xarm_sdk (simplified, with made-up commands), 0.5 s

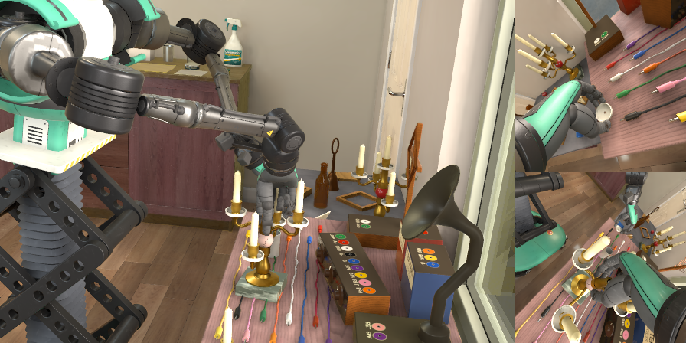R 475 -109 207, 3 -16 -99, -21 96 -16, 26, tips 15 26 125, 24 67 126, 7 67 126, -10 40 66, -21 40 60. L 440 261 83, 0 2 -100, -98 -21 0, 36, tips 15 -21 124, 24 -72 125, 7 -71 125, -10 -43 56, -22 -42 51. Base. Camera 646 -1237 703, -16 93 -32, 98 19 6
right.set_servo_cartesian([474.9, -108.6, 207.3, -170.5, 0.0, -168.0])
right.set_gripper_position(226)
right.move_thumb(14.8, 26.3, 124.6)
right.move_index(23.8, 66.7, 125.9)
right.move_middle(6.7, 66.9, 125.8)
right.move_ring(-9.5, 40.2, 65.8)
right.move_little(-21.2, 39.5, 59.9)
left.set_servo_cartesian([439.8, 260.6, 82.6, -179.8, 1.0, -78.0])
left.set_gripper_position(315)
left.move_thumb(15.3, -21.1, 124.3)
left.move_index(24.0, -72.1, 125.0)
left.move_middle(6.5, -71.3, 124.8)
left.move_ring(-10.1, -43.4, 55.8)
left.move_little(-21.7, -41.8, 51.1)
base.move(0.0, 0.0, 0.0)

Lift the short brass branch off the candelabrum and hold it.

right.set_servo_cartesian([474.9, -109.1, 207.0, -170.5, 0.0, -167.9])
right.set_gripper_position(42)
right.move_thumb(15.8, 36.7, 122.9)
right.move_index(23.4, 58.0, 124.6)
right.move_middle(5.8, 58.8, 124.6)
right.move_little(-21.2, 39.5, 58.9)
left.set_servo_cartesian([439.0, 260.2, 81.5, -179.8, 1.1, -78.1])
left.set_gripper_position(426)
left.move_thumb(15.4, -13.5, 124.2)
left.move_index(24.1, -79.2, 125.2)
left.move_middle(6.5, -78.4, 125.0)
left.move_ring(-10.1, -41.4, 58.9)
left.move_little(-21.7, -39.7, 53.1)
base.move(0.0, -0.1, 0.0)
